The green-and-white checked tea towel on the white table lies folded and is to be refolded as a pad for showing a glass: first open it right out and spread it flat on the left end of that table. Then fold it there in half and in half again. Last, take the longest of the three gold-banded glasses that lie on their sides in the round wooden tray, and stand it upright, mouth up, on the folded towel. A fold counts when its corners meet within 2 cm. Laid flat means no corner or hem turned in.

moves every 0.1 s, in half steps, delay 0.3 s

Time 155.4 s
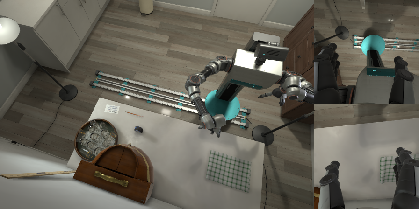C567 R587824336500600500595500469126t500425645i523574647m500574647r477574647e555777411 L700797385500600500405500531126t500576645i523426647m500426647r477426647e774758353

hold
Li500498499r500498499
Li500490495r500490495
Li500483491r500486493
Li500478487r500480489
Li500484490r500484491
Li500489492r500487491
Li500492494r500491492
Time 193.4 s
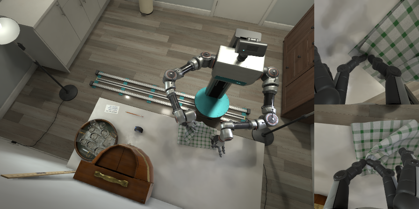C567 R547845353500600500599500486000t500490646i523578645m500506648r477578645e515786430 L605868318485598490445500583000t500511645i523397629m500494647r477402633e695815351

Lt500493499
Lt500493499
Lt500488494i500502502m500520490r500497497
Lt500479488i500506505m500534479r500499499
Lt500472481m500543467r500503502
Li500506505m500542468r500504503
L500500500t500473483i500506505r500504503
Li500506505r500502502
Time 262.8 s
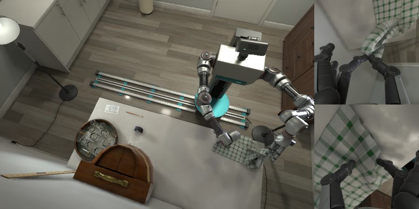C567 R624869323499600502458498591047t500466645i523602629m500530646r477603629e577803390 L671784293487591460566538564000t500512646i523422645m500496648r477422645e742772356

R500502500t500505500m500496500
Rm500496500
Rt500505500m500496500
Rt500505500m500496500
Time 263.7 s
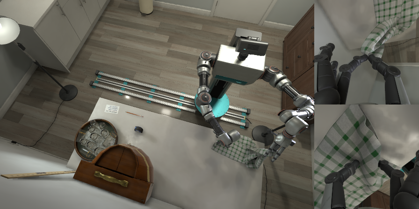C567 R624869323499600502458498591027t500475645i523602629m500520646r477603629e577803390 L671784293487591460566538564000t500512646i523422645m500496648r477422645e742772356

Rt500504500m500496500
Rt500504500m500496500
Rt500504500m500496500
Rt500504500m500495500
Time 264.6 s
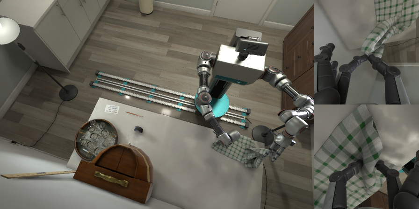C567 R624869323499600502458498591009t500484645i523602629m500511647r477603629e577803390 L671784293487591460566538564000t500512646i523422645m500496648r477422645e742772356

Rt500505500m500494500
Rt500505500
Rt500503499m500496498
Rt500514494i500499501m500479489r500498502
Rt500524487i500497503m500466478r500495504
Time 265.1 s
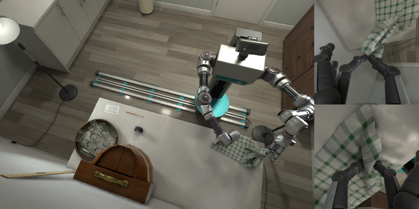C567 R624869323499600502458498591003t500487646i523602629m500508648r477603629e577803390 L671783293487591460566538564000t500512646i523422645m500496648r477422645e742772356

Rt500529483i500494505m500459470r500492506
Ri500494505m500459471r500493506
R500496500i500494505r500494505
R500486500i500494505r500493505
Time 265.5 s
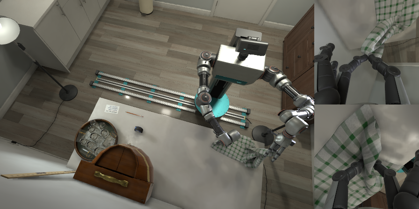C567 R624869323499600502458498591001t500488645i523601630m500507647r477600632e577803390 L671784293487591460566538565000t500512646i523422645m500496648r477422645e742772356

R500474500i500493505
R497464502i500493504
R490460503i500493504r500495503
R486462504i500493504r500494503
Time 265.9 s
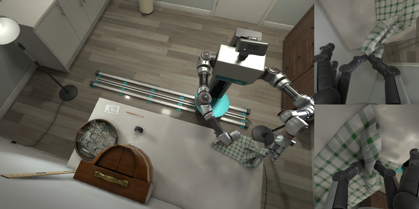C567 R624866323499600502458498591001t500488645i523593637m500507647r477590639e577801390 L671784293487591460566538565000t500512646i523422645m500496648r477422645e742772356

R490474503i500493504
R497488502i500493504r500496502
Ri500493503r500495502
Rr500495502
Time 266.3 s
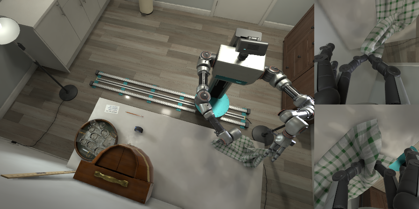C567 R622858324499600502458498591001t500488645i523584642m500507647r477584642e574797390 L671784293487591460566538564000t500512646i523422645m500496648r477422645e742772356

hold
hold
hold
Rr500499501
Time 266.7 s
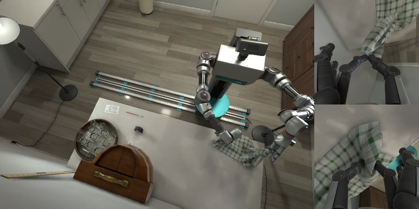C567 R622858324499600502458498591001t500488645i523578645m500507647r477579644e574797390 L671784293487591460566538565000t500512646i523422645m500496648r477422645e742772356

hold
hold
R505516497
R511532495
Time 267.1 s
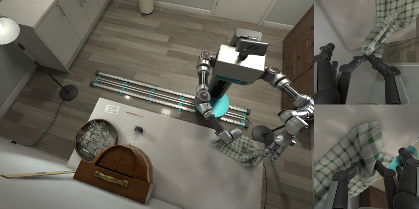C567 R622858324499600502458498591001t500488645i523577645m500507647r477578645e574797390 L671784293487591460566538565000t500512646i523422645m500496648r477422645e742772356

R511540495
R508540498
R503532498498500501500
R500520500
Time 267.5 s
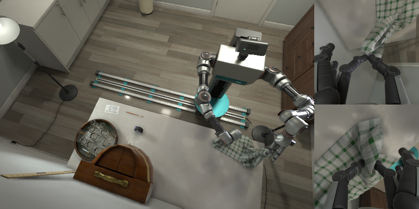C567 R624864323499600502458498591001t500488645i523577645m500507647r477578645e576800390 L671784293487591460566538565000t500512646i523422645m500496648r477422645e742772356

R501512502
R500508500
hold
hold
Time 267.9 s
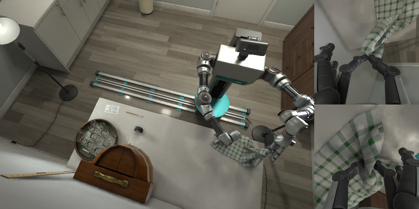C567 R624869323499600502458498591001t500488645i523577645m500507647r477578645e577802390 L671784293487591460566538564000t500512646i523422645m500496648r477422645e742772356

hold
R501506497t500527485m500460472
R501506495t500515492i500507497m500474484r500506497
R503506493t500491499i500516491m500506497r500517490
R503506493t500474500i500520488m500529500r500518489
R501506495t500470500i500517489m500534500
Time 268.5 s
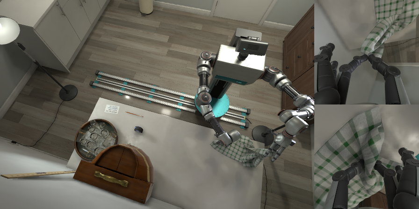C567 R624869323499600502458498591001t500488645i523577645m500507647r477578645e578803390 L671783293487591460566538564000t500512646i523422645m500496648r477422645e742772356

R502504496t500468500i500512491m500536500r500512491
R502504496t500473499m500526498
R501504495502498499500t500480498m500518497r500506495
R501504495t500486498m500506499
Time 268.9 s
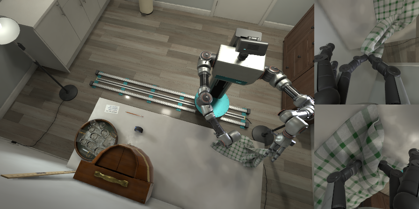C567 R625869322499600502458498591033t500475645i523596634m500525647r477594636e579803389 L671784293487591460566538565000t500512646i523422645m500496648r477422645e742772356

R502502496500500500500t500506500i500500501m500488501r500499500
R502502496t500523499i500496503m500468498r500496503
R501502495t500535496i500494505m500455491r500494505
R501502495t500533494i500494505m500459488r500494505
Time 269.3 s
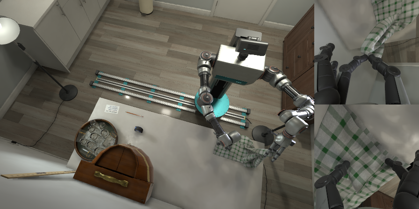C567 R625870321500600502458498591083t500449643i523602629m500550645r477602630e581803389 L671784293487591460566538565000t500512646i523422645m500496648r477422645e742772356

R502502496t500524495i500494505m500477493r500494505
R502500496t500513499i500493505m500495501r500493505
Rt500505502i500493505m500506506r500493504
Rt500501503i500493504m500508506r500493504
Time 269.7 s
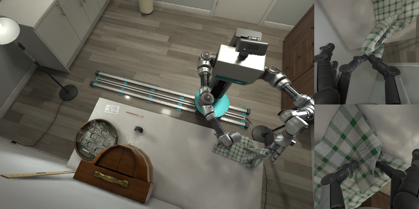C567 R626870320499600502458498591009t500480640i523597634m500506637r477596634e583804389 L671784293487591460566538565000t500512646i523422645m500496648r477422645e742772356

R501500497i500493504m500507505r500493504
Rt500499502i500493504r500494504
Rt500499502i500496502m500503502r500496502
Ri500502499m500503501r500502499
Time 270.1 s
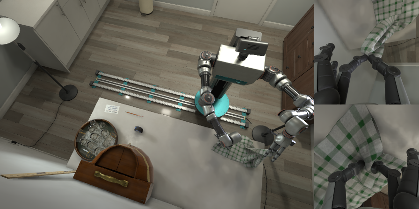C567 R626870320499600502458498591006t500487642i523588640m500510642r477588639e584804389 L671784293487591460566538564000t500512646i523422645m500496648r477422645e742772356

Rt500499501i500506497m500503501r500506496
R500502500t500499501i500509495m500503501r500509495
Ri500508495r500509495
Ri500507495m500502501r500507495
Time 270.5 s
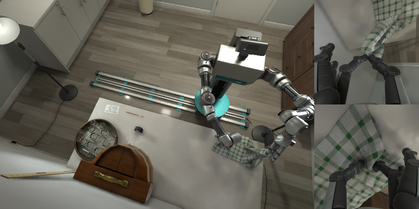C567 R626870319499600502458498591010t500486644i523585641m500513645r477585641e584804389 L671784293487591460566538564000t500512646i523422645m500496648r477422645e742772356

Rt500498501i500506496r500505496
Ri500505496m500502501r500505496
hold
Ri500502498r500507494
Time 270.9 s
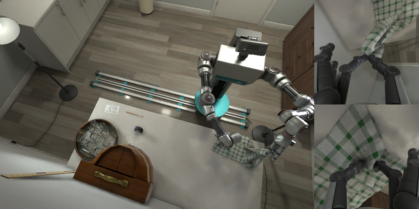C567 R626870319499600502458498591011t500486644i523595636m500515645r477595636e584804389 L671784293487591460566538564000t500512646i523422645m500496648r477422645e742772356

Ri500502498
Rm500502501
hold
R500502500i500501499
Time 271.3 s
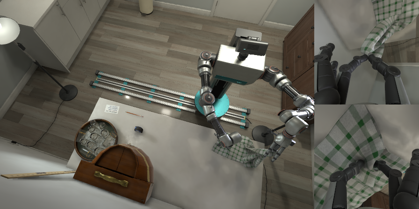C567 R626870319499600502458498591012t500485644i523598633m500515645r477599633e584804389 L671784293487591460566538564000t500512646i523422645m500496648r477422645e742772356

hold
hold
hold
hold
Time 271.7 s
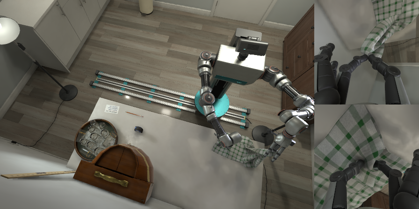C567 R626869319499600502458498591012t500485644i523600631m500515645r477598633e584804389 L671784293487591460566538564000t500512646i523422645m500496648r477422645e742772356

R500502500
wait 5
Rt500497501i500501500m500504501r500504496
Rt500489501i500501499m500511501
Rt500480501i500502499m500518501r500503498
Rt500478501m500519501r500505496
Rt500479500m500517501r500504496
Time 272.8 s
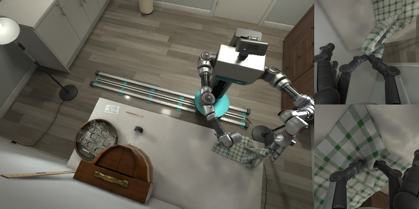C567 R626869319499600502458498591016t500483644i523601630m500518646r477598633e584804389 L671784293487591460566538564000t500512646i523422645m500496648r477422645e742772356

Rt500482499m500514500r500503497
Rt500485499m500511500r500502498
Rt500488499m500509500r500504496
Rr500504496
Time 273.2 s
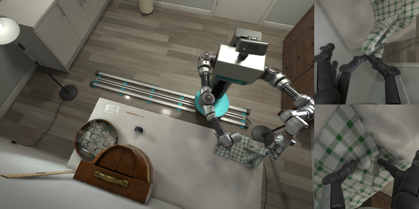C567 R626869320499600502458498591050t500466645i523603629m500534646r477600631e584803389 L671783293487591460566538564000t500512646i523422645m500496648r477422645e742772356

Rt500504500m500495500r500502498
Rt500516499i500497503m500480497r500499500
Rt500527496i500494505m500465491r500497502
Rt500529494i500494505m500462488r500495504
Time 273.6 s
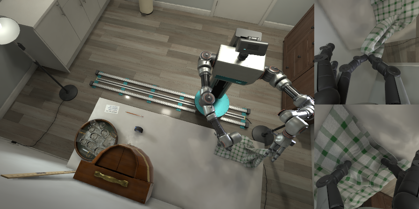C567 R626869319499600502458498591069t500455644i523602629m500541646r477600632e584804389 L671784293487591460566538565000t500512646i523422645m500496648r477422645e742772356

Rt500521496i500494505m500478494r500495503
Rt500515497i500494505m500488498r500497502
R499498503496500498500t500518495i500494505m500485495r500498501
R499496505493500497500t500518494i500494504m500483493
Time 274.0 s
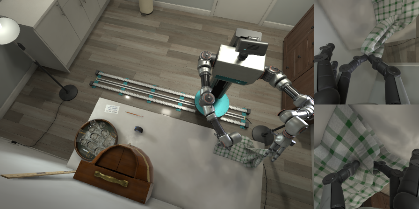C567 R626870319499600502458498591005t500482640i523597634m500504637r477592638e584804389 L671784293487591460566538565000t500512646i523422645m500496648r477422645e742772356

R496496505t500519493m500481491r500502499
R496498505t500521491i500498501m500479489
R498500504t500521490m500478488
R499500505t500522490m500477487
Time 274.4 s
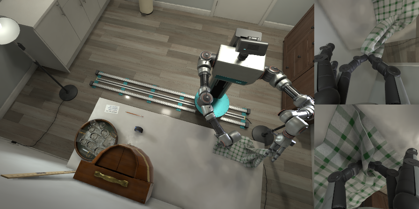C567 R626869320501600499458501591000t500486642i523589640m500503639r477586642e580803389 L671784293487591460566538564000t500512646i523422645m500496648r477422645e742772356

Rm500476486r500501499
R498500504t500522489
R499500505m500475485
R499498505t500522488
